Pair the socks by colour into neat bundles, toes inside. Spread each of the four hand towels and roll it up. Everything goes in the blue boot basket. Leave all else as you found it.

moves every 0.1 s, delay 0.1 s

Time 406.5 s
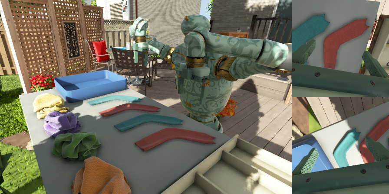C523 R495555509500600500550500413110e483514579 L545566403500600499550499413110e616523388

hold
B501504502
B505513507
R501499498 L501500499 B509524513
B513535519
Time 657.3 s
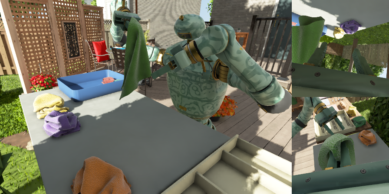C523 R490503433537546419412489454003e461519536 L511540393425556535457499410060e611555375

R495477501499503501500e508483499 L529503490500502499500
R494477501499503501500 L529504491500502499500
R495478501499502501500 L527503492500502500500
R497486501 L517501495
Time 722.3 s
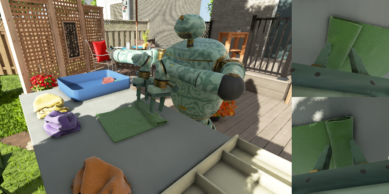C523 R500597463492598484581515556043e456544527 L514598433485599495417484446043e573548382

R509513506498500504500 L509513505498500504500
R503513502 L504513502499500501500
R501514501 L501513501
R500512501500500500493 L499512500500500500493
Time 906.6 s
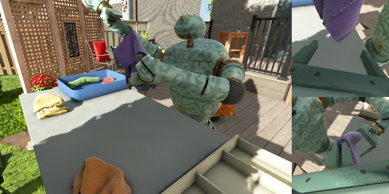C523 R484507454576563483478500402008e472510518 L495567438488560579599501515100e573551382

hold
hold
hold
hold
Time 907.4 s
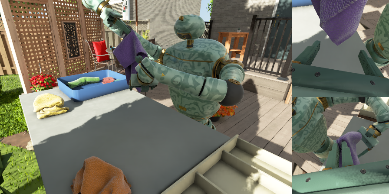C523 R484507454576563483478500402008e472510518 L495571443488560579599500515090e571553383

L498512520
L498511517
L499507511
hold
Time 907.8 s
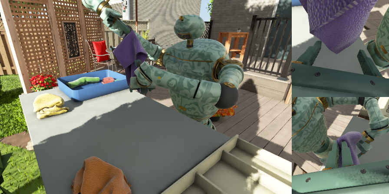C523 R484507454576563483478500402008e472510518 L494576450488560579599500515085e569556384

hold
hold
hold
hold
hold
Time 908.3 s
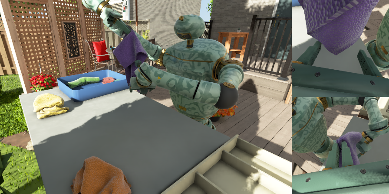C523 R484507454576563483478500402008e472510518 L494576450488560579599501515085e569556384

hold
hold
hold
hold
hold
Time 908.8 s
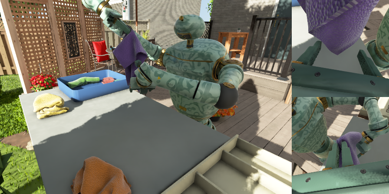C523 R484507454576563483478500402008e472510518 L494576450488560579599501515085e569556384

hold
L500500502500500500482
L499500503500500500465
L499501504
L499501504
hold
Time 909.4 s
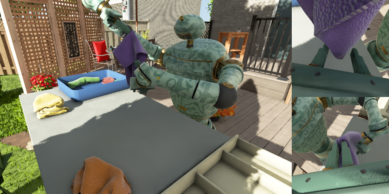C523 R484507454576563483478500402008e472510518 L493576451488560579599500515050e568556384

hold
L500499501500500500490
L500499501500500500490
L501500500500500500497
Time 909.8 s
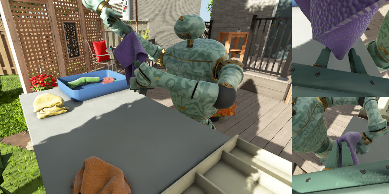C523 R484507454576563483478500402008e472510518 L493576452488560579599500515040e568556384

L501500500
hold
hold
L501499501500500500490
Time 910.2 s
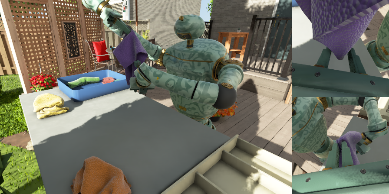C523 R484507454576563483478500402008e472510518 L493577452488560579599500515037e568556384

hold
L500499500500500500497
hold
hold
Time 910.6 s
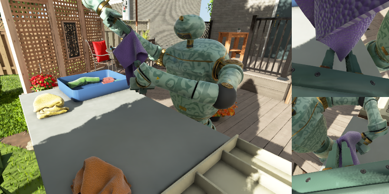C523 R484507454576563483478500402008e472510518 L493577452488560579599500515024e568556384

L501499501500500500490
hold
hold
hold
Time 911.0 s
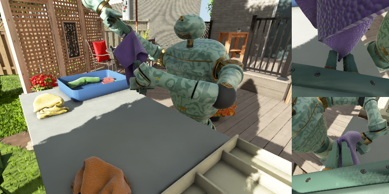C523 R484507454576563483478500402008e472510518 L493576452488560579599500515014e568556384

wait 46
L501500500500500500494
hold
hold
hold
L500499501500500500495
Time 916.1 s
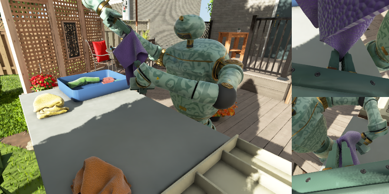C523 R484507454576563483478500402008e472510518 L493577452488560579599500515007e568556384

hold
hold
hold
hold
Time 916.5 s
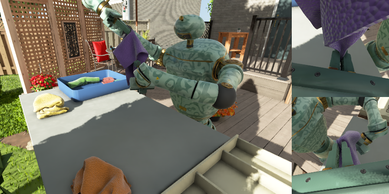C523 R484507454576563483478500402008e472510518 L493577452488560579599500515004e568556385

hold
hold
hold
R495506507503505498500 L503487494498502508500
R488512514506511496500 L506475488497504515500
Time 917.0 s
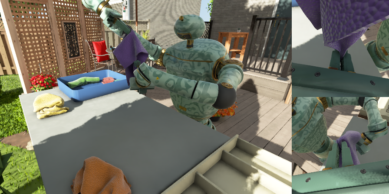C523 R484507454576563483478501403008e470511520 L493576452488560579599501515004e569555384

R485514518506514495500 L507471486497505517500
R486513517506514496500 L507471486497506517500
R487513516506513496500 L507471486497506517500
R487514515507513495500 L506471487497505516500
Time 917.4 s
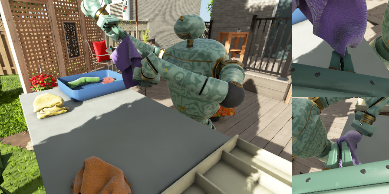C523 R477513461575560473458511410008e461520534 L496563445478559578596528506004e575553381

R488515514508513494500 L503471489496505515500
R490516513508512494500 L501472490495506515500
R492516512509512494500 L500472491495506515500
R492516511509512494500e496510523 L499471491494505515500
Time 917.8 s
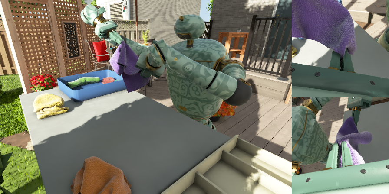C523 R472521467574557465443526422008e457527544 L497551440470558576587550496004e577549380

R492515511509511494500 L499471491494505515500
R492516512509512494500 L500471491494506515500
R491517512509512493500 L500472490494505514500
R492515512509512493505 L499472491494505514500
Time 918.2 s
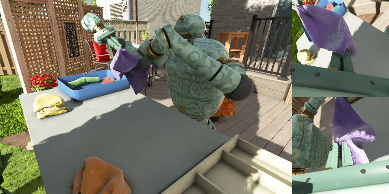C523 R468528472573555459434542438008e456532553 L496538435463557574573567485004e577545380

R494512509509511493500 L499476493494506513500
R496507505509510493508 L499480495493506512500
R497506503510510492500 L499483495493505511500
R497506503510510491510 L499483495493505511500
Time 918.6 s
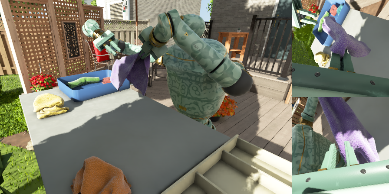C523 R466533475572553455431557456020e456535559 L495528432459556571557577472004e575541381

R497506504510510491500 L499482496493505511500
R497506504510510492510 L499482496493505510500
R497506504510510492500 L499482496493506510500
R497506504510509492510 L498482495494506511500
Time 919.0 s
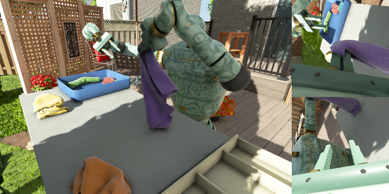C523 R464536476571550452434571477040e456537562 L495521430455557569542581460004e573537383

R497506504510509492500 L498483495494505511500
R497506503509510492510 L499483495493505511500
R497505503509510492500 L499482496493506511500
R497505504510510491500 L499482496493506510500
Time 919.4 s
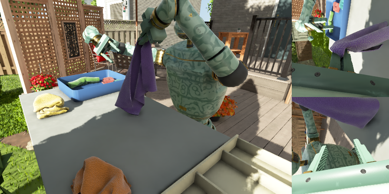C523 R462539478570549448442581498060e456539565 L494513427452556567524582449004e571534385

R497505502511510490500 L499485496493505510500
R498504501511509490500 L498488498493505509500
R498504500511509491500 L498489499493505509500
R497504500511509490500 L498488499492505509500
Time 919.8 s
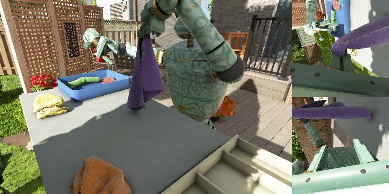C523 R461541478570547446456588520060e456540567 L492508426450556566507579439004e569531387

R498503501511509490500e501498503 L499488499492505509500
R498503501511509490500 L499489498493505509500
R498503500511509490500 L498489498493506509500
R498503500511509490500 L498489498492506508500
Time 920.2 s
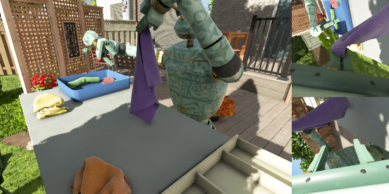C523 R460543478570546444475588540060e457539568 L492503425447556564492571430004e567528389

R498503501510509490500 L498489499492505508500
R498503501510509490500 L499488499493505509500
R498504500511509490500 L499488498493505509500
R497504499511509490500 L498489498493505509500
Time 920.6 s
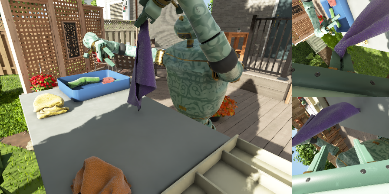C523 R458544478569544442495582557060e457540570 L490498424445556562477561424004e565524392

R497504500511509490500 L498489499493505509500
R498503500511509490500 L498489499492505508500
R500502498511509490500 L499491499492505508500
R501502496511509490500 L500494499493505507500
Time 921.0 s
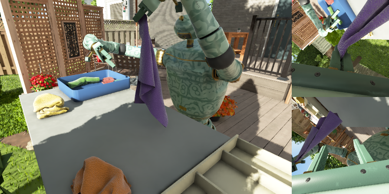C523 R457546478567543440516570569060e457540570 L489494423443556560463548420004e563522394

R501502495510508489500 L500496499493505507500
R501502495510508489500e500497499 L499496499493505507500
R501502495510508489500 L499496500493505507500
R502501494511508490500 L500496500493505507500
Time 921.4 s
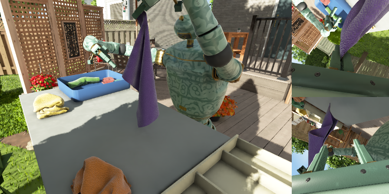C523 R457547475567542439536554576060e457540570 L489492423442556559453535419004e562521395

R502501495511508490500 L500496500493504506500
R501502495510509490500 L500496499493504506500
R501502495510509489500 L500496499492505507500
R501502495510508489500 L499496499492505507500
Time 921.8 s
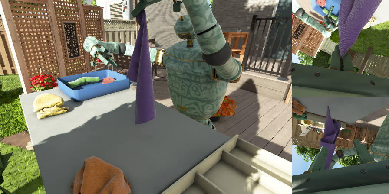C523 R458549473566541437553534577060e457539569 L488491422440556557444522420004e561520397

R501502495510508489500 L499496500493505507500
R501502495511508490500 L500496500493505507500
R501501495511508490500 L500496500493505507500
R501501495509508490500 L500496499493504506500
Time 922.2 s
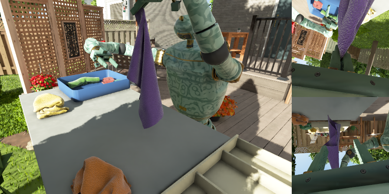C523 R458550470565541436567511574060e457539568 L488489422439556556436506423004e560520398

R501501497506505493500 L500497500496503504500
R500500499502502498500
hold
hold
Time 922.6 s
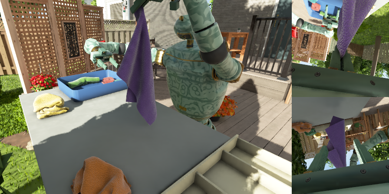C523 R458550469564541435572500570060e457539568 L487489422438555555433500425004e560519398

hold
R501500501
hold
hold
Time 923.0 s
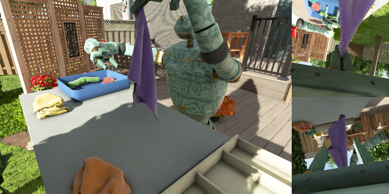C523 R458550469564541435572500570060e457539568 L487489422438555555433500425004e560519398

hold
hold
hold
hold
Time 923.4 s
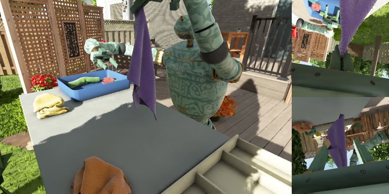C523 R458550469564541435572500570060e457539568 L487489422438555555433500425004e560519398

hold
hold
hold
hold
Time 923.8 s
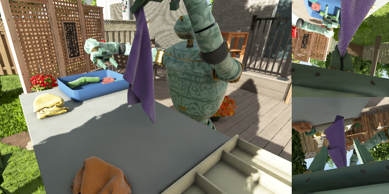C523 R458550469564541435572500570060e457539568 L487489422438555555433500425004e560519398

hold
hold
hold
hold
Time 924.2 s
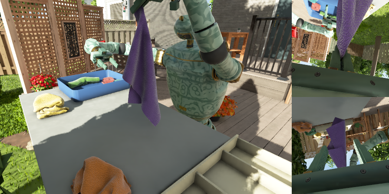C523 R458550469564541435572500570060e457539568 L487489422438555555433500425004e560519398

hold
hold
hold
hold
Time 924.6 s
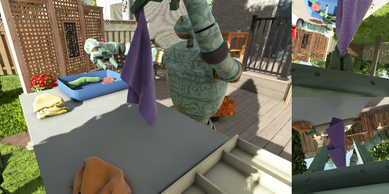C523 R458550469564541435572500570060e457539568 L487489422438555555433500425004e560519398

hold
hold
hold
hold
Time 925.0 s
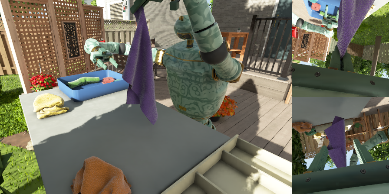C523 R458550469564541435572500570060e457539568 L487489422438555555433500425004e560519398

hold
hold
hold
hold
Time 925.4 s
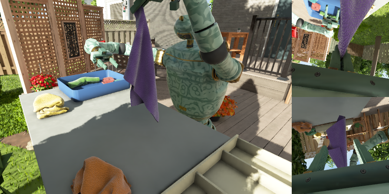C523 R458550469564541435572500570060e457539568 L487489422438555555433500425004e560519398

hold
hold
hold
hold
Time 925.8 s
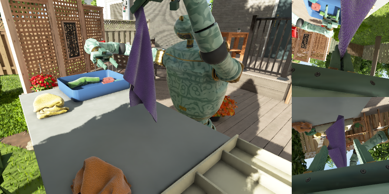C523 R458550469564541435572500570060e457539568 L487489422438555555433500425004e560519398

hold
hold
hold
hold
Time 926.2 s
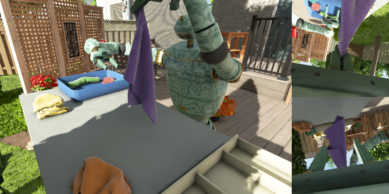C523 R458550469564541435572500570060e457539568 L487489422438555555433500425004e560519398

hold
hold
hold
hold
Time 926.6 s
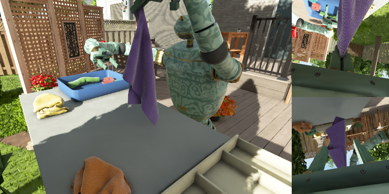C523 R458550469564541435572500570060e457539568 L487489422438555555433500425004e560519398

hold
hold
hold
hold
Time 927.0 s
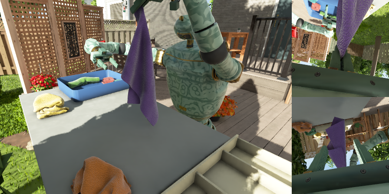C523 R458550469564541435572500570060e457539568 L487489422438555555433500425004e560519398

hold
hold
hold
hold
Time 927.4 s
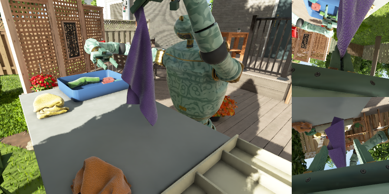C523 R458550469564541435572500570060e457539568 L487489422438555555433500425004e560519398

hold
hold
hold
hold
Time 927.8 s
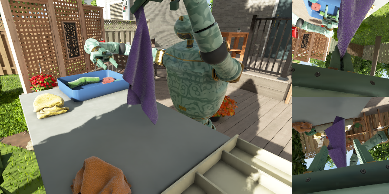C523 R458550469564541435572500570060e457539568 L487489422438555555433500425004e560519398

hold
hold
hold
hold
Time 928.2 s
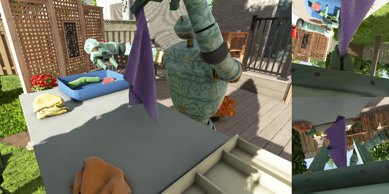C523 R458550469564541435572500570060e457539568 L487489422438555555433500425004e560519398

hold
hold
hold
hold
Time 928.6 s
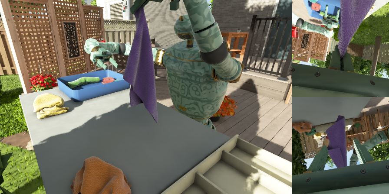C523 R458550469564541435572500570060e457539568 L487489422438555555433500425004e560519398

hold
hold
hold
hold
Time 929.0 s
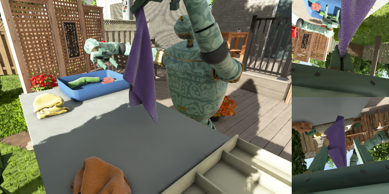C523 R458550469564541435572500570060e457539568 L487489422438555555433500425004e560519398

hold
hold
hold
hold
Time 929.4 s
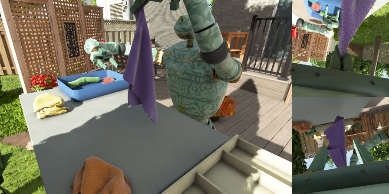C523 R458550469564541435572500570060e457539568 L487489422438555555433500425004e560519398

hold
hold
hold
hold
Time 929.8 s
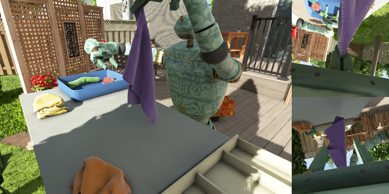C523 R458550469564541435572500570060e457539568 L487489422438555555433500425004e560519398

hold
hold
hold
hold
